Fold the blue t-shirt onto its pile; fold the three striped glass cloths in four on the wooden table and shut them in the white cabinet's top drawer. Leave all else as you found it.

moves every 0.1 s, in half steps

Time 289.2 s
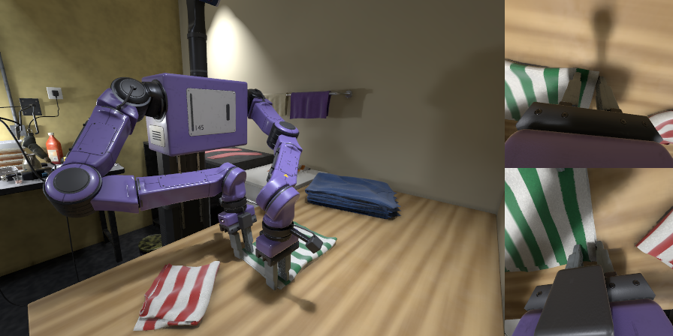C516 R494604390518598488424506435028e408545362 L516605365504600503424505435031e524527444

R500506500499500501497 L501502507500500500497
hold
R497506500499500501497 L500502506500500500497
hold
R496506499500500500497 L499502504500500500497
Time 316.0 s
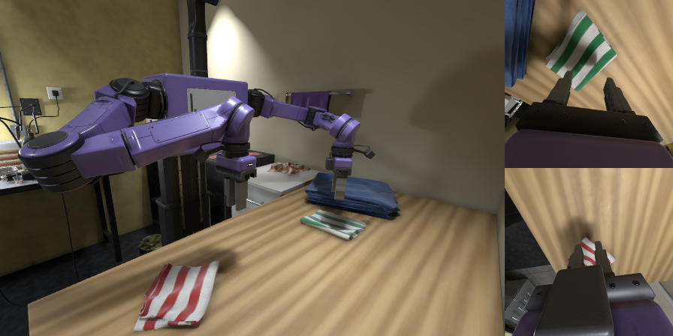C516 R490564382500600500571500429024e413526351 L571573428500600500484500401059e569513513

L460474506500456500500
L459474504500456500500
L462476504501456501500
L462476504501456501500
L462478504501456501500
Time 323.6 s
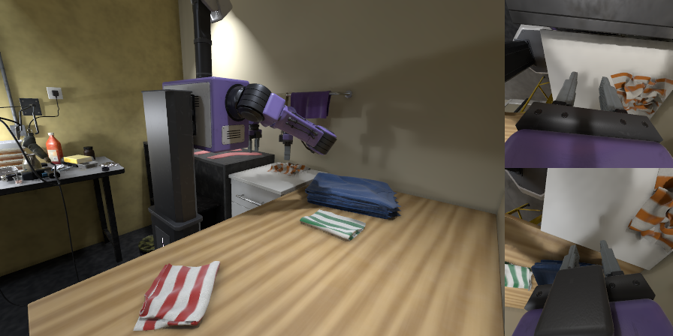C516 R546569542500600499519501598042e562532465 L502568586500600500578500563042e417509601

R534524551501452499500e490512512 L545528513500512500500
R532526549501452499500e484520515 L543530514500510500500
R532528546501454499500 L543530514501510499500
R531528545501454499500e491506514 L541532514501510499500
R531528545501454499500e494500514 L539532513500512497500
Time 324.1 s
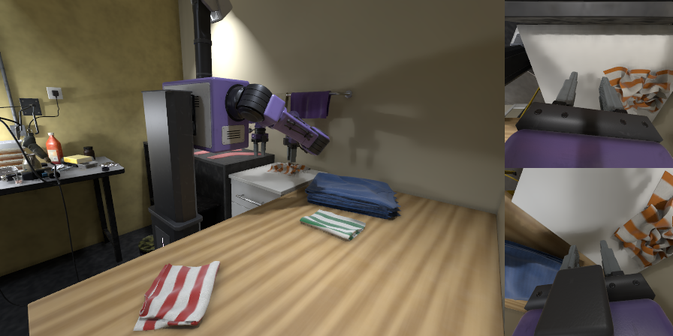C516 R554575552500600499481501598042e558534472 L513575589499600500583500556042e426513599

R531530545501452499500 L539534513499512499500
R530534543501452499500 L538536511499510499500
R528538542501452499500 L536540513500510500500
R528540542501452499500 L535542511501510499500
R528544539500452500500e481510518 L532544511501510499500
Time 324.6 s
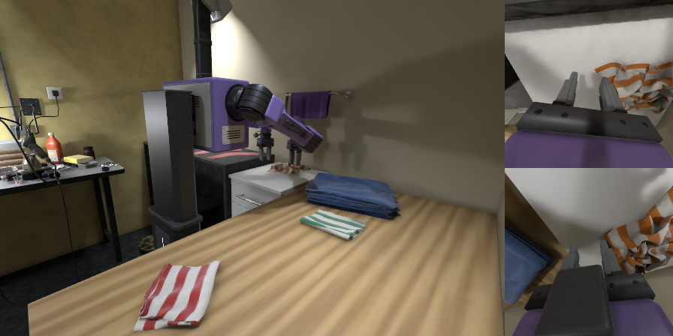C516 R561582561500600499448501586042e554533480 L521582592499600500587501549042e435517595

R527544538500454500500e481508521 L531544510501510499500
R523542531501460499500e485508514 L525540509501508499500
R518534525501468499500e493504507 L520532506501506499500
R511520515 L510520505
L501512501500502500500
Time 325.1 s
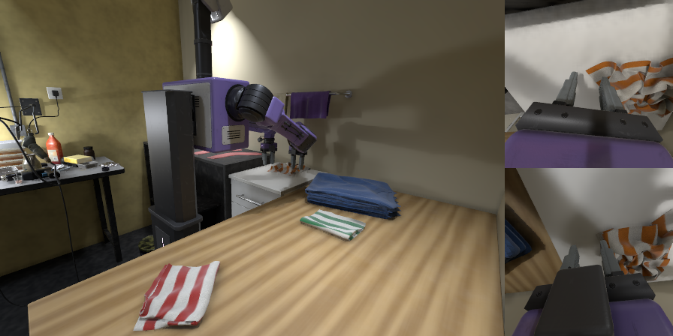C516 R565589566500600499429501571042e549534486 L526589593500600500589500545042e441520592

R500502506 L499504501
R498502504
hold
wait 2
R498502504 L497504503
R500502506 L497504506
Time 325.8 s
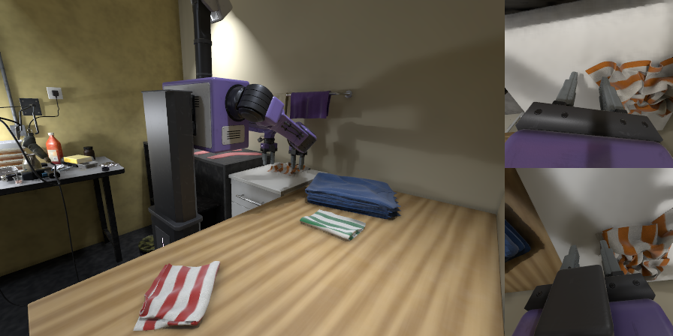C516 R565589566500600500429501571042e549534486 L526589593500600500590500544042e441520591

hold
hold
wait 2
R500506503500496500500 L500506500500500497500
R503512503499490499500 L500512500
R506520500499484499500 L500522500502502496500
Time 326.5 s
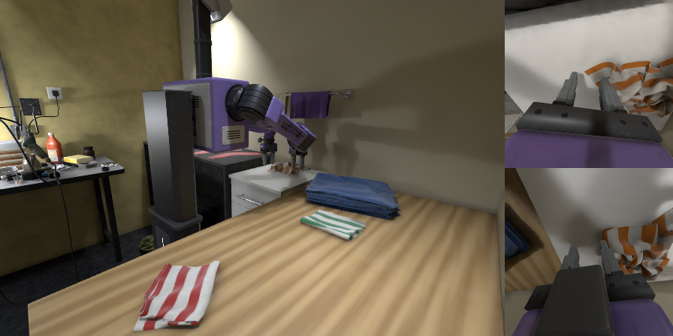C516 R566589567501600499428501569042e549533487 L526590593501600500590499544042e441521591

R507526502497478497500 L500528500503502494500e510516488
R506530500497478497500 L501530499502502493500
R504532502497478497500 L501530501502502493500
R500532503 L499530501
R500532503499492499500 L499528501
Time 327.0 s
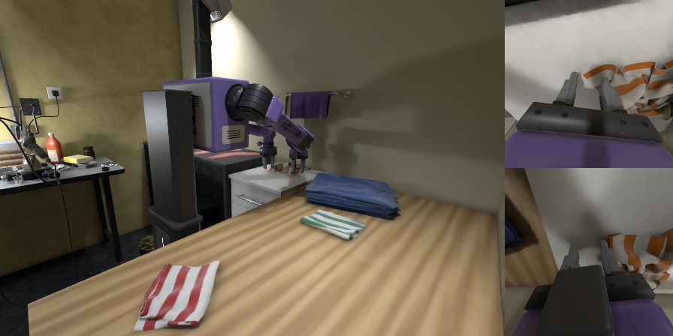C516 R567595566502600498418503558042e547534488 L527595593504600502590495543042e440524591

R496528507 L497528500501500499500
R490522510e497512494 L497526500
R488518511e497512494 L499522501
R493516507e499512490 L499516501
L499510501
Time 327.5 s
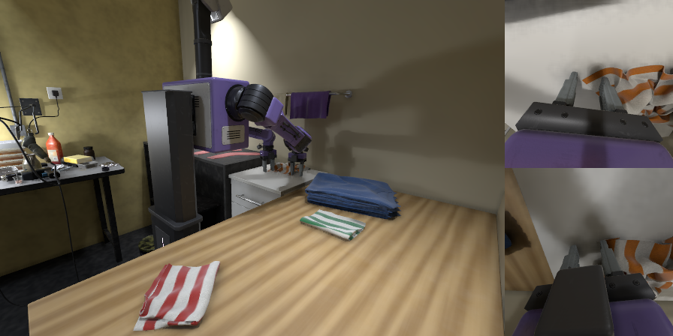C516 R566599568503600498418504557042e545535490 L527600593505600502590495543042e440526590

hold
hold
hold
L499508501500500500497
hold
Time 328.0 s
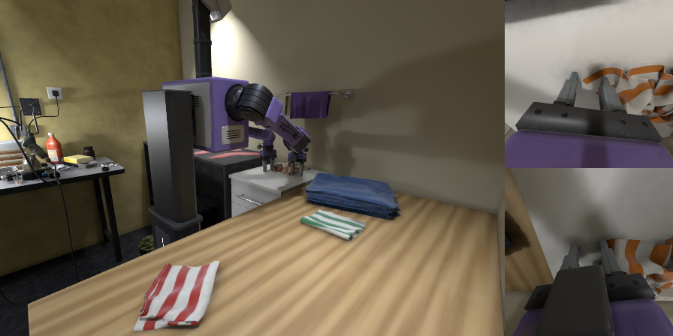C516 R566600568503600498418503557042e545535490 L526600593504600502590495543039e440526590

L500508503500500500497
hold
L501508504500498497497
hold
L500508503500500497497
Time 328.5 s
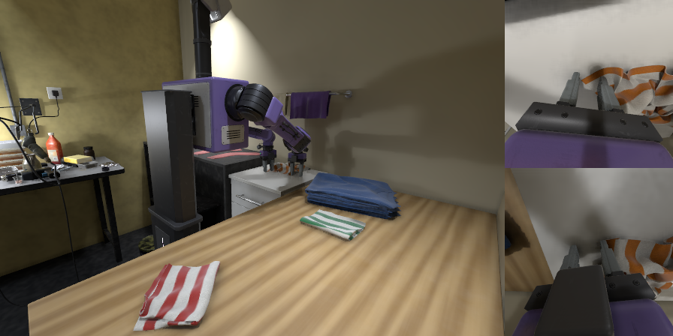C516 R566600568503600498418503557042e545535490 L526600593504600502590495543035e440526590

hold
L503508503500500500497
hold
L501508504501500499497
L501508504
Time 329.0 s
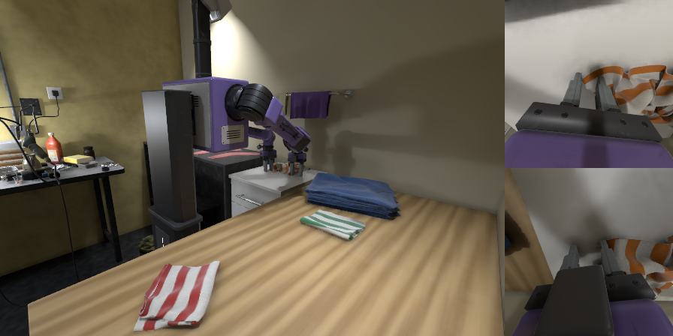C516 R566600568503600498418503557042e545535490 L526600593504600502590495543029e441525590

L500508503500500497497
hold
L501508504500498500497
hold
L501508504500500500497
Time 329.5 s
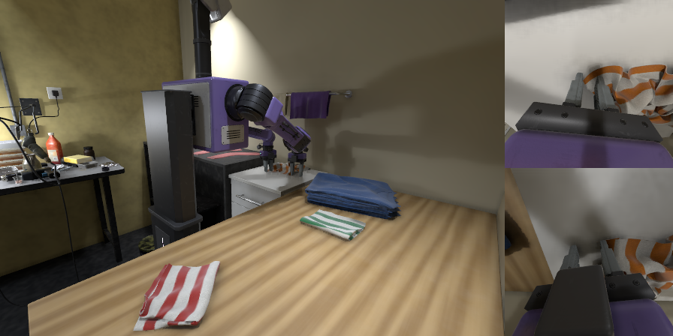C516 R566600568503600498418503557042e545535490 L526600593504600502590495543024e441525590

hold
L500508503499500499497
hold
L497508503500500500497
L497508503500500500493
